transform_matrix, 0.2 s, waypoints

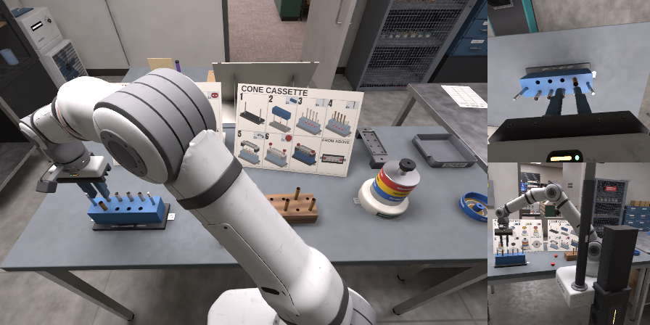R 400 510 159, 0 0 -100, 4 100 0, 23. Base. Camera 3 146 684, 68 -4 -73, -6 -100 0
matrix: -0.999 0.040 0.004 0.400 0.040 0.999 0.003 0.510 -0.004 0.003 -1.000 0.159; gripper: 0.023
base: 0.000 0.000 0.000

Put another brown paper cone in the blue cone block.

matrix: -0.999 0.038 -0.001 0.398 0.038 0.999 -0.001 0.463 0.001 -0.001 -1.000 0.168; gripper: 0.024
base: 0.000 0.000 -0.001
